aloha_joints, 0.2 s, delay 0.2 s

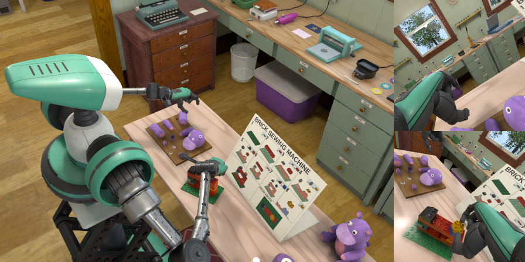R joints 14 60 -32 130 44 -56 30, 385 -128 107, -2 13 -99, 90 43 4, 15, tips 17 26 106, 17 67 107, 6 45 63, -10 42 56, -22 41 51. L joints 27 59 -39 112 22 -40 52, 547 239 141, 38 -17 -91, -91 8 -40, 32, tips 15 -14 124, 15 -80 125, 6 -44 74, -10 -40 66, -21 -39 59. Torso joints 306. Base. Camera -188 -869 1254, 41 60 -69, 82 -57 -1
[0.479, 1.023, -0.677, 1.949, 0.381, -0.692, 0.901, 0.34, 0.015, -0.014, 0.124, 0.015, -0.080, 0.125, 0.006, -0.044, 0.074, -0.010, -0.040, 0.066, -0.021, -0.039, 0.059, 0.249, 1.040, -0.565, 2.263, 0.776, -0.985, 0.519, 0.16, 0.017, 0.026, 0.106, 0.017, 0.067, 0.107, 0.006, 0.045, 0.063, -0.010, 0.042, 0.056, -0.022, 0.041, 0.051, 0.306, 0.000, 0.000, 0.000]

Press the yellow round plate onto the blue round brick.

[0.480, 1.023, -0.677, 1.950, 0.382, -0.693, 0.901, 0.34, 0.015, -0.015, 0.124, 0.015, -0.080, 0.125, 0.006, -0.044, 0.074, -0.010, -0.041, 0.065, -0.021, -0.039, 0.060, 0.246, 1.042, -0.561, 2.265, 0.772, -0.982, 0.521, 0.00, 0.018, 0.037, 0.102, 0.020, 0.053, 0.101, 0.006, 0.045, 0.063, -0.010, 0.042, 0.056, -0.022, 0.042, 0.052, 0.306, 0.000, 0.000, 0.000]
